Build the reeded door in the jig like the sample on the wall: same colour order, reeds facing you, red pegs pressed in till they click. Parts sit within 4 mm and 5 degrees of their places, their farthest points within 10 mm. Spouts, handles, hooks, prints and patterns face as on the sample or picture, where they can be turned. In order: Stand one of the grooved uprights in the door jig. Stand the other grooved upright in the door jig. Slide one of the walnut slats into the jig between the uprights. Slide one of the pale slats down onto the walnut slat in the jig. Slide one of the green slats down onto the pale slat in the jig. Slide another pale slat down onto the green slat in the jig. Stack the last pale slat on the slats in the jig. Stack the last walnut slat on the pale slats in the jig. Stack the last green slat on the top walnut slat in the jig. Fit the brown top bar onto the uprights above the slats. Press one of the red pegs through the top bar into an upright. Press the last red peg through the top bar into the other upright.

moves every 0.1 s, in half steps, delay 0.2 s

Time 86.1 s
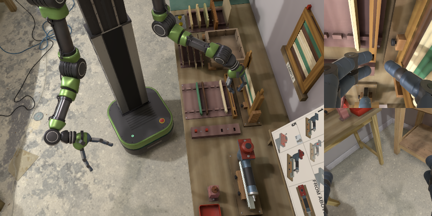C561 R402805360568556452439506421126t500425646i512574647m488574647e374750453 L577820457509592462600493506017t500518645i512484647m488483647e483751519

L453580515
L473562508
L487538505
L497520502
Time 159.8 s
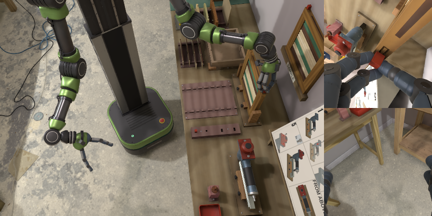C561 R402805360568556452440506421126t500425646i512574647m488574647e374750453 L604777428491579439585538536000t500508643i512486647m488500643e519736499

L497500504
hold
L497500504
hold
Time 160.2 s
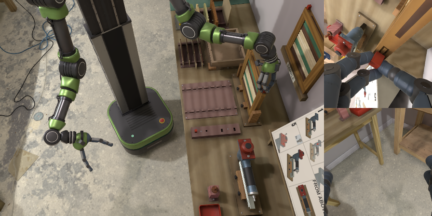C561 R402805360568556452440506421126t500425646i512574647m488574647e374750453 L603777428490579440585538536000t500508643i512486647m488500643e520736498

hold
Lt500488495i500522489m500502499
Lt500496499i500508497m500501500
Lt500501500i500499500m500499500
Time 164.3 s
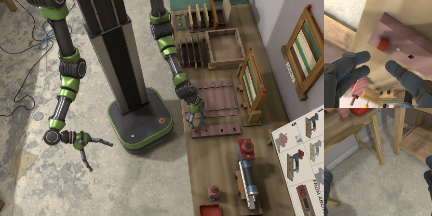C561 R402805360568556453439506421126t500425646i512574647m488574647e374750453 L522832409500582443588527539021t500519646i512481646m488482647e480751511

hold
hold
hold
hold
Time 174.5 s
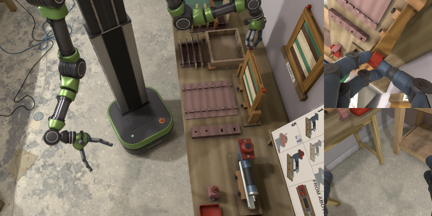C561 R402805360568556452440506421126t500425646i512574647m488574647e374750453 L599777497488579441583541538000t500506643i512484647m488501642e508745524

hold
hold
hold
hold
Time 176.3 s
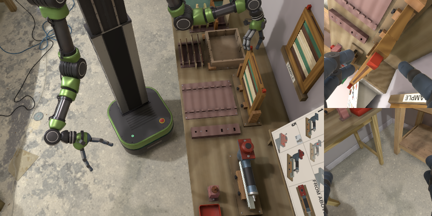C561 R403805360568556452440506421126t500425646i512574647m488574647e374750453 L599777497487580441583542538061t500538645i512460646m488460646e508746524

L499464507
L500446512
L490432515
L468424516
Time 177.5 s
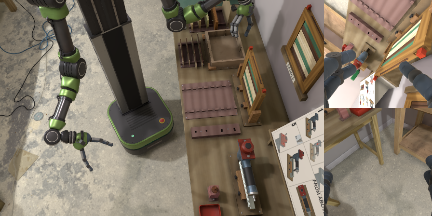C561 R402805360568556452439506421126t500425646i512574647m488574647e374750453 L578754498488580441583541539060t500539645i512461646m488462647e499748524

hold
hold
hold
hold
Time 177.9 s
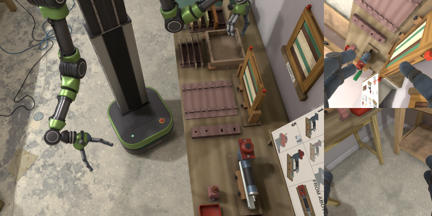C561 R403805360568556452440506421126t500425646i512574647m488574647e374750453 L575752498487580441583541538060t500539645i512461646m488462647e496749524

hold
hold
hold
hold
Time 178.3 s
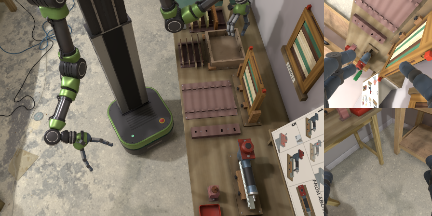C561 R403805360568556452440506421126t500425646i512574647m488574647e374750453 L575752498487580441583542538060t500539645i512461646m488462647e496749524

hold
hold
hold
hold
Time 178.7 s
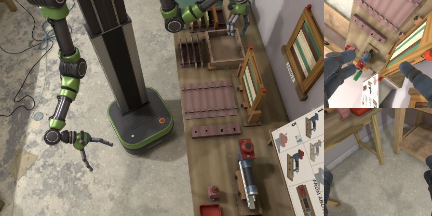C561 R403805360568556452440506421126t500425646i512574647m488574647e374750453 L575752498487580441583542538060t500539645i512461646m488462647e496749524

done
